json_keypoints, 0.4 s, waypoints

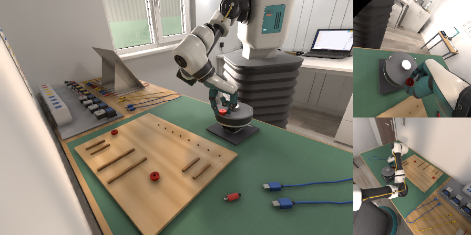R 438 -299 106, 0 0 -100, 3 100 0, 13, tips 15 27 125, 15 66 126, 6 44 74, -10 40 66, -22 39 60. Base. Camera 975 -434 387, -88 -3 -48, 1 100 -9
{"arm": {"points": [438.1, -299.4, 225.9, 438.0, -315.6, 105.8, 438.9, -283.0, 105.9], "thumb": [15.3, 27.1, 125.0], "index": [15.0, 65.6, 126.0], "middle": [6.2, 43.8, 74.3], "ring": [-9.9, 40.0, 66.2], "little": [-21.6, 38.7, 59.7]}, "base": [0.0, 0.0, 0.000]}

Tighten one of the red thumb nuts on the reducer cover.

{"arm": {"points": [438.2, -299.8, 225.8, 433.5, -308.3, 105.8, 443.1, -290.8, 105.8], "thumb": [16.5, 40.4, 121.1], "index": [17.2, 53.0, 122.5], "middle": [6.2, 43.8, 71.3], "ring": [-9.9, 40.0, 63.2], "little": [-20.6, 39.7, 57.7]}, "base": [0.1, 0.1, 0.000]}
